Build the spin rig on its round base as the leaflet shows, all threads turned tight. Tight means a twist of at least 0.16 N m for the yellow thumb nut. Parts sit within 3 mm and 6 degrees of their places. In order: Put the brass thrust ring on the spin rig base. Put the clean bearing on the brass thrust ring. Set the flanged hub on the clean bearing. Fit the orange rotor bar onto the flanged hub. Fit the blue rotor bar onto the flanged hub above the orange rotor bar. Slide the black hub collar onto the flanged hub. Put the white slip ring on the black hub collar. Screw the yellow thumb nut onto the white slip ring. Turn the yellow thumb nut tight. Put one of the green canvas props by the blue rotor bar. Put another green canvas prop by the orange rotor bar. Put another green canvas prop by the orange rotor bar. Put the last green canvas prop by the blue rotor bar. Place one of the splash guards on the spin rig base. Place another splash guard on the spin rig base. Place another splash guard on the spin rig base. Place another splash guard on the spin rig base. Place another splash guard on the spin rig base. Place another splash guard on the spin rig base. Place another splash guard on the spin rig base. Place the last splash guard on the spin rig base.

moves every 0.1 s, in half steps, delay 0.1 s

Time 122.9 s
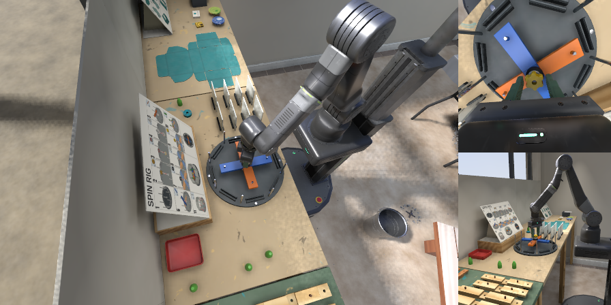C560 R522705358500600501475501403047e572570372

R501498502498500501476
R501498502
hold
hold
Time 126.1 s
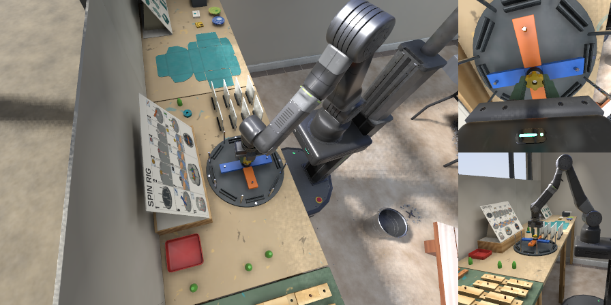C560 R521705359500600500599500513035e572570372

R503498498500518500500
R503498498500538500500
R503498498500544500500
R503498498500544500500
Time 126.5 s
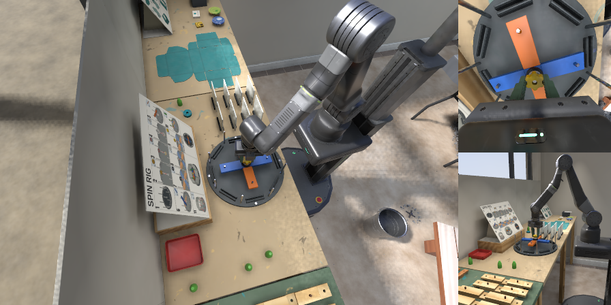C560 R521705359499600500600501494035e572570372

R503498498500544500500
R503498498500544500500
R503498498500534500500
R503498498500524500500
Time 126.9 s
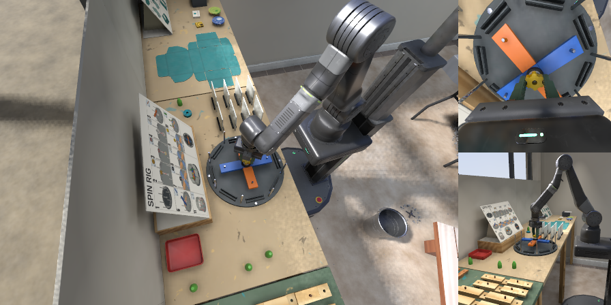C560 R521705359499600500592501462035e572570372

R503498498500522500500
R502498496498520501500
R502498496498516501500
R503498498500510500500
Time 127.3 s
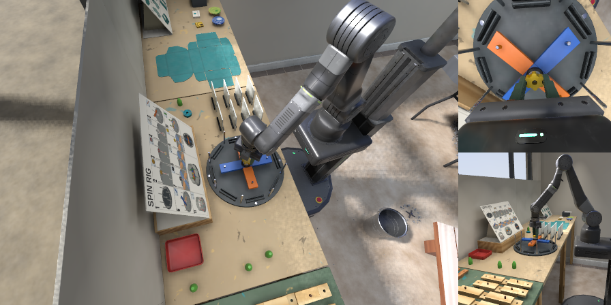C560 R521705359499600501586501448035e572570372

R503498498498508501500
R503498498498508501500
R503498500500498500500
hold
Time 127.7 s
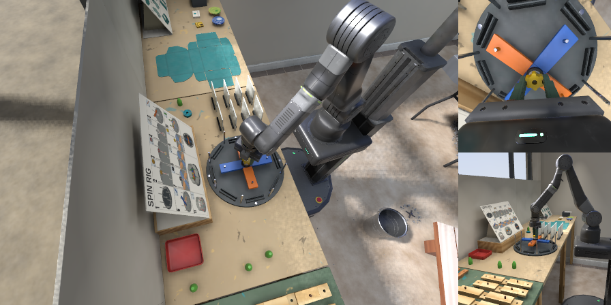C560 R521705358499600500584501445035e572570372

hold
hold
hold
R503498500500498500517
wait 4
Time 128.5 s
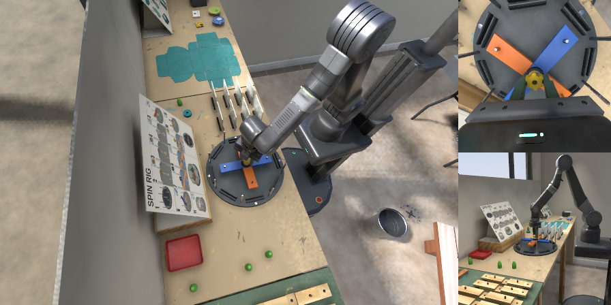C560 R522705358499600501584501446049e572570372

hold
hold
hold
R503480500500500500494
R502462493500498500500
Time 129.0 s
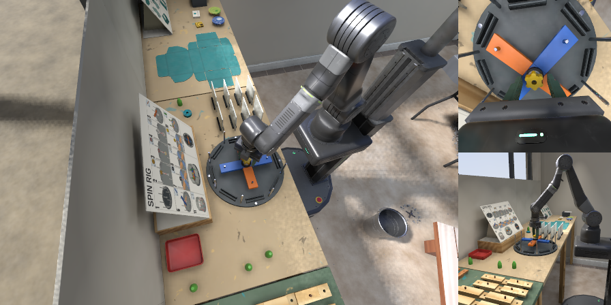C560 R522705358500600501585501447052e573569373

R508460464500490500500
R515468431500482500500
R520480407500478500500
R523492398500474500500
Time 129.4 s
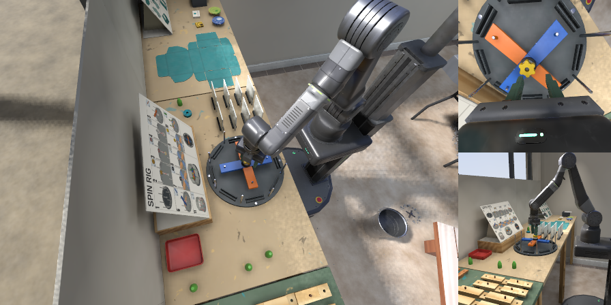C560 R524697347499600501589501455046e579568369

R522498396499472498500
R522502396499472498500
R522506396499474498500
R522508396497474500500
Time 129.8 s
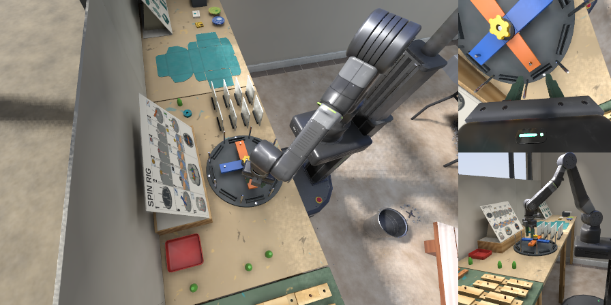C560 R529697324500600501597501475046e581572358

R522508396498472501500
R522508396500472500500
R523512398499474498500
R521514399497474500500
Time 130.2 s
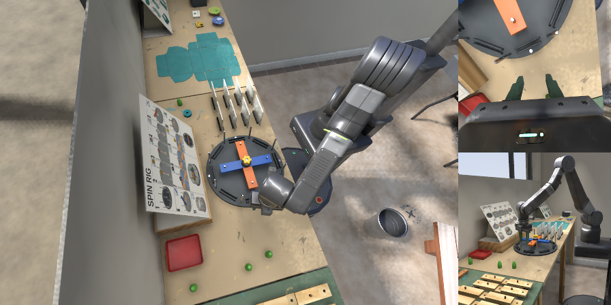C560 R534699300500600501600500496046e583578345

R521516399497474500500
R522518403499474498500
R519522416500478500500
R514524432498482501500
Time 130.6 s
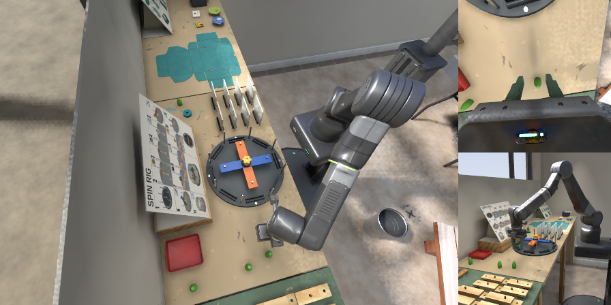C560 R538704277500600501599500516046e584588332

R510524457497488500500
R506522478497492500500
R503512490
hold
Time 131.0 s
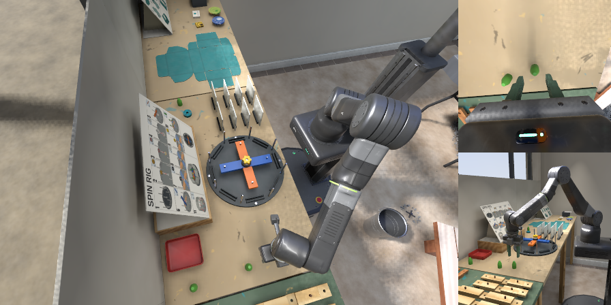C560 R540709269500600500597500524046e584593327

hold
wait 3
R501496504
hold
hold
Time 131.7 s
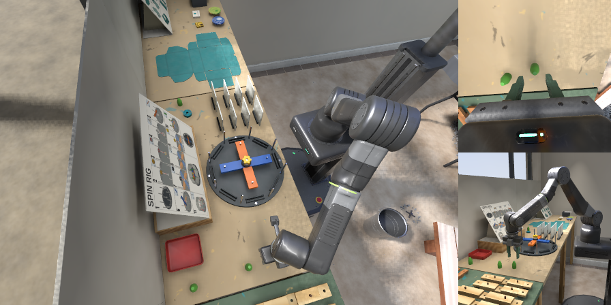C560 R540709269500600500597500524046e584593327

hold
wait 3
R501518504
R501538504
R501546502
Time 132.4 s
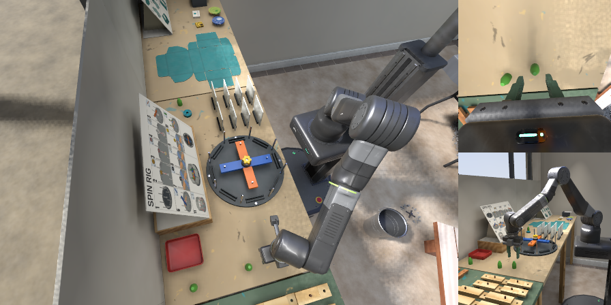C560 R540712269500600500597500524046e583595325

R502546503
R502544503
R500542503
R501528502
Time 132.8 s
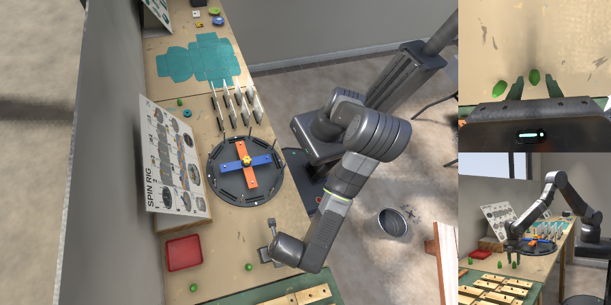C560 R540722269500600500597500524046e581600321

R501514502
hold
hold
R502498503500500500467
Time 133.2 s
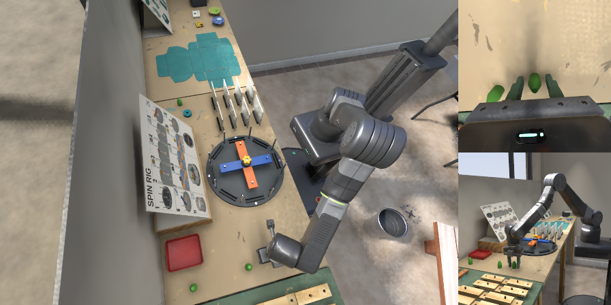C560 R540726269500600500597500524046e581602321

hold
hold
R500498503
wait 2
R501498502
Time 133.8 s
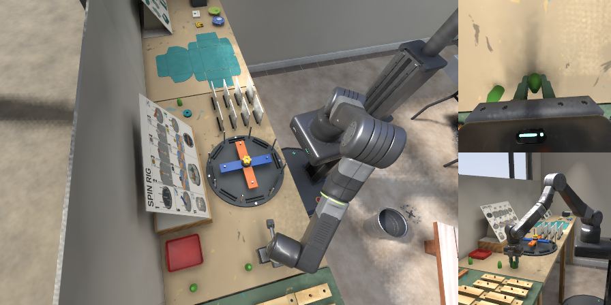C560 R540726269500600500597500524024e581602321

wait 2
R502480503
R502458509
R502436523
R503426543
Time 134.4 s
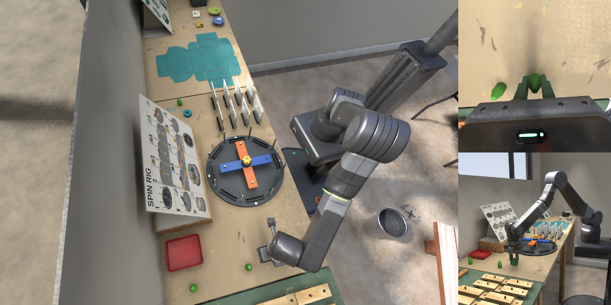C560 R540718271500600500597500524024e582596325

R503426568
R505434584
R506446594
R506456601
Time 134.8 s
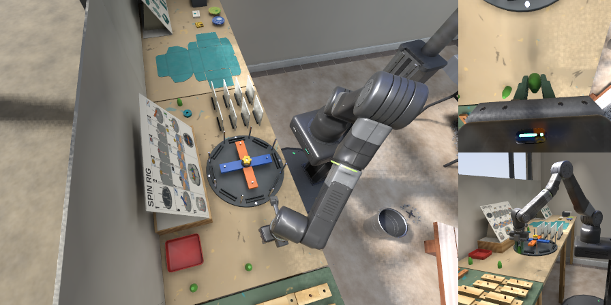C560 R541703288500600499597500524024e585581339

R507464602
R507468602
R507472605
R506476608
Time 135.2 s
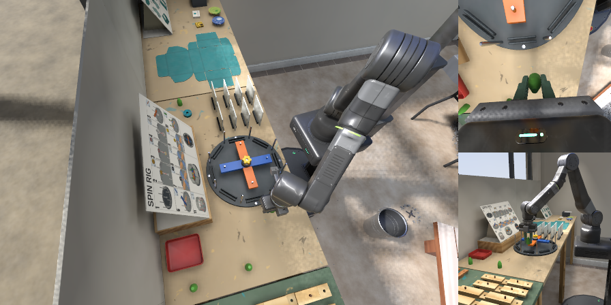C560 R542696311500600499597500524024e588570355

R506478608
R506480608
R506484608
R506486608
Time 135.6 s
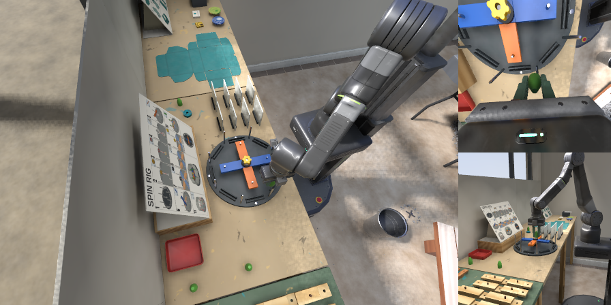C560 R543692335500600499597500524024e592563370

R506492608
R507498605
R506506591
R504516572
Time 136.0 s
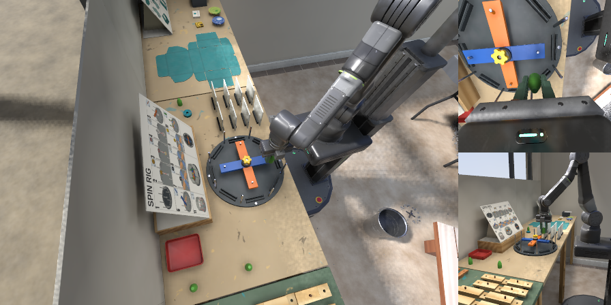C560 R544692357500600499597500524024e595560382

R501524547
R501524524
R502516509
R501504502500502500500
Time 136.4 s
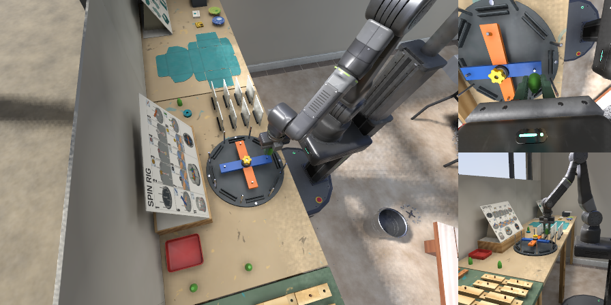C560 R544697364500600500597500524024e592561381

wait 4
R500500500
hold
R500500500
R500500500
hold
hold
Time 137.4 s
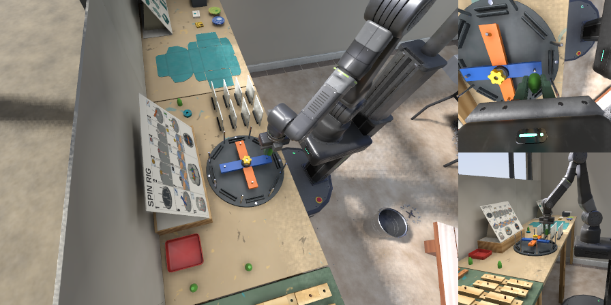C560 R544697364500600500597500523024e592561381

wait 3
R501516502
R501532502
R501536502
R501534502
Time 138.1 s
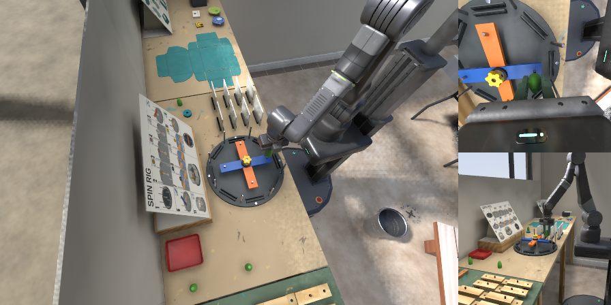C560 R544701364500600500597500523024e587563377

R501526502
R501518502
R501514502
R501512502
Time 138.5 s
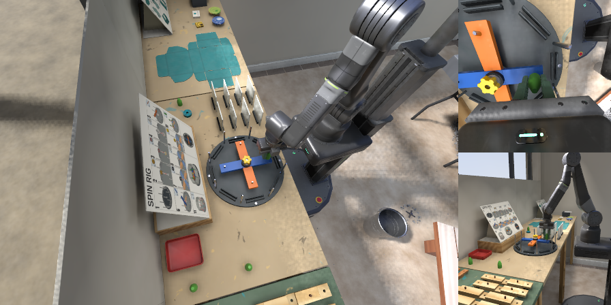C560 R544707364500600500597500523024e582565374

R502510499
R502508499
R503508500
R501506502
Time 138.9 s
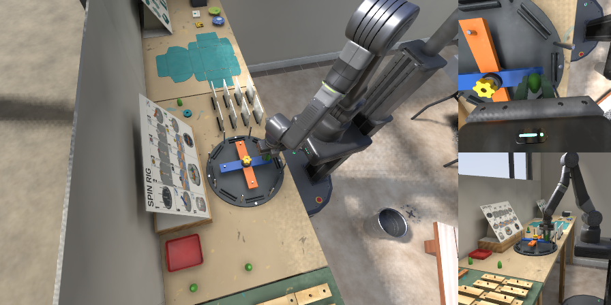C560 R544709364500600500597500523024e581566372

hold
hold
hold
R501500502500500500518
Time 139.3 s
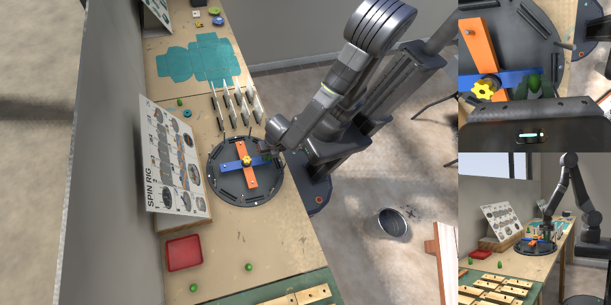C560 R544710364500600500597500523024e580567372

hold
hold
hold
hold
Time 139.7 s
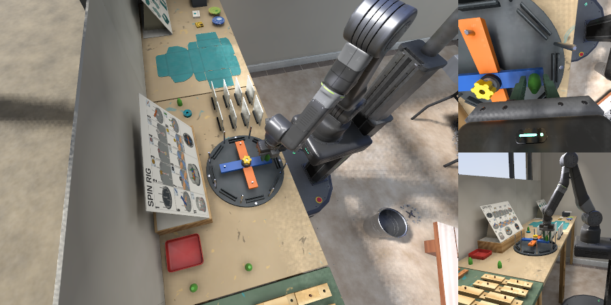C560 R544710364500600500597500523042e580567372

hold
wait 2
R502480499500500500504
R501460494500498500500
R495444476500496500500
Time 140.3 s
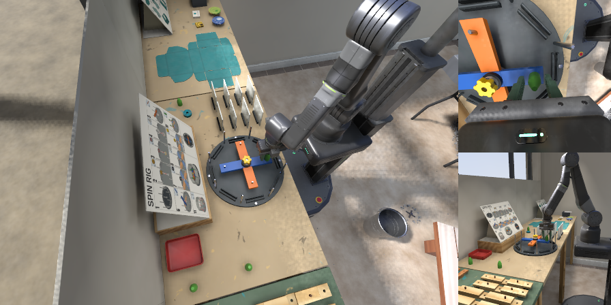C560 R544706363500600500597500524044e584564375

R489438453500496500500
R484448429500492500500
R480464410500490500500
R476480402500490500500
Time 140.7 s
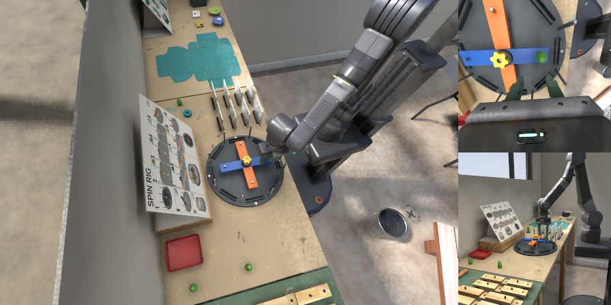C560 R541695348500600500596500529046e590563375

R476490398500490500500
R476496398500488500500
R477502400497488500500
R477506400497490500500
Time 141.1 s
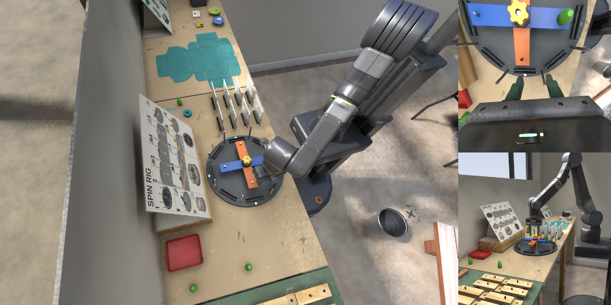C560 R536694325500600500593500537046e586567363

R477508400500490500500
R477512400500488500500
R477514400498488501500
R476514402498490501500
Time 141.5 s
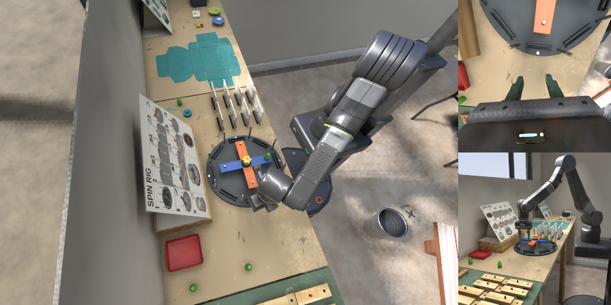C560 R530696302500600501589500545046e582576349

R478514401497490500500
R476516402497490500500
R476516402498488501500
R478518404498490501500
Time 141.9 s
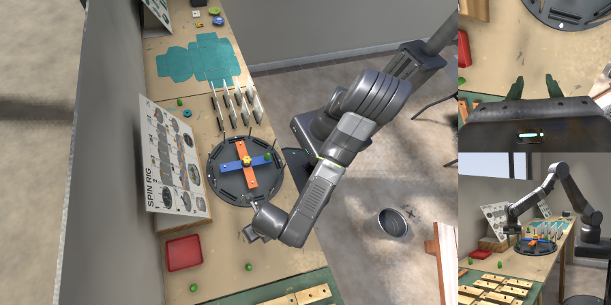C560 R525700279500600501585500552046e577589335

R480522407498490501500
R483526420500490500500
R485526436500492500500
R490524457
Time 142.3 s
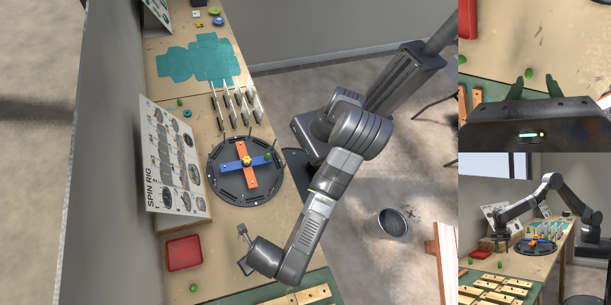C560 R521706261500600501581499558046e574603323

R496520478497498500500
R500510493
R500502500498500501500
hold
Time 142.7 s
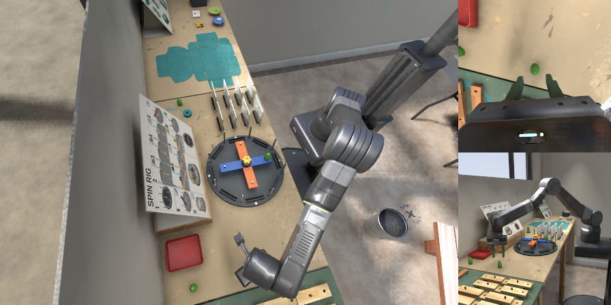C560 R520709258500600500581500559046e573607321

hold
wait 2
R501496504
hold
hold
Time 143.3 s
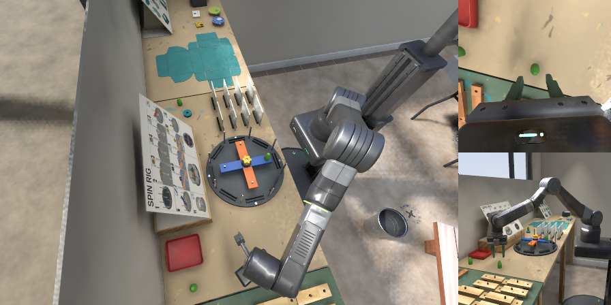C560 R520709258500600500581500559046e573607321

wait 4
R502516503
R504536505
R502546503
R502544503
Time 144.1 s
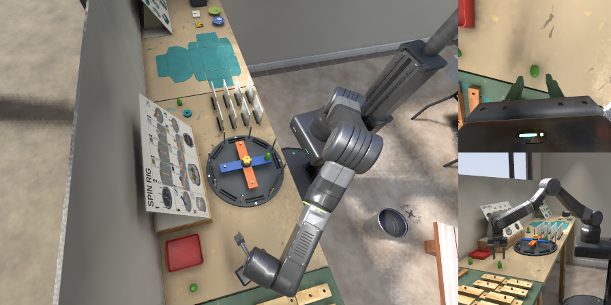C560 R521714258500600500581500559046e572610319

R502544503
R502542503
R500528503
R500514503
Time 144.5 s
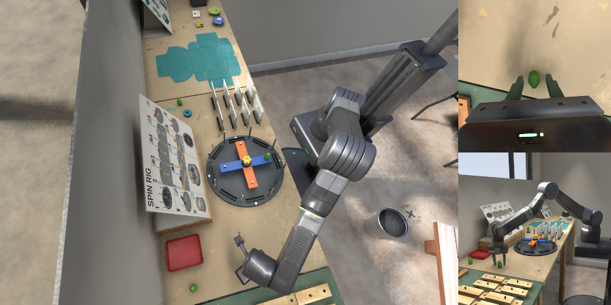C560 R521724258500600500581500559046e571615317

hold
hold
R501496502500500500467
hold
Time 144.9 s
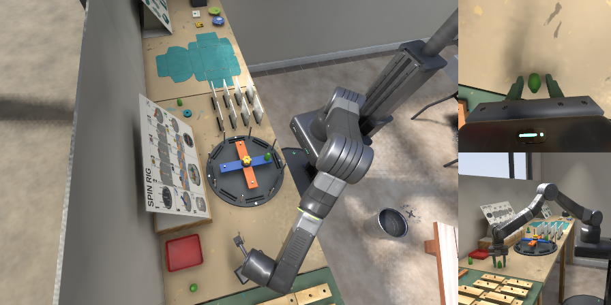C560 R521725258500600500581500559046e571615317

R501498502
hold
hold
hold
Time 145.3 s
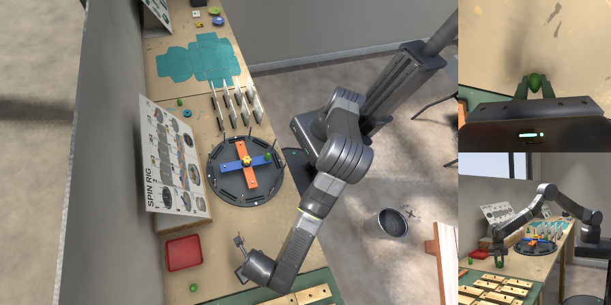C560 R521726258500600500581500559024e571615317

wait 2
R503480508
R503462518
R505450544
R506446568
R508446587
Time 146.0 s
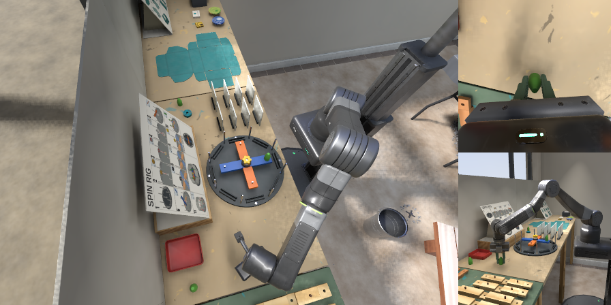C560 R521717265500600500581500559024e572604323

R510450596
R510454600
R512458602
R510462603
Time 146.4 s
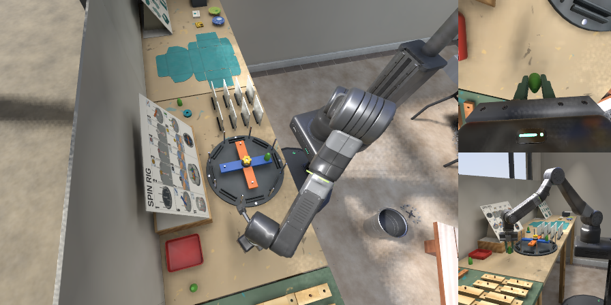C560 R523707286500600500581500559024e575588338

R510462603
R511464604
R511466604
R511468604
